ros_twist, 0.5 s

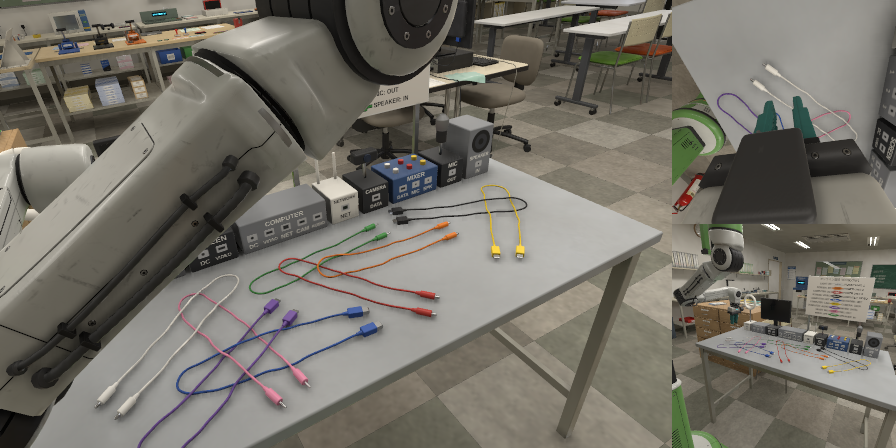R 636 284 944, 1 14 -99, 100 -4 0, 26. Base. Camera 41 173 1371, 76 -37 -53, -48 -88 -7

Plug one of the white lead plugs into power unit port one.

twist: {linear: {x: -0.027, y: 0.047, z: -0.120}, angular: {x: 0.09, y: 0.04, z: 1.15}}
gripper: {position: 0.026}
cmd_vel: {linear: {x: 0.000, y: 0.000}, angular: {z: 0.000}}
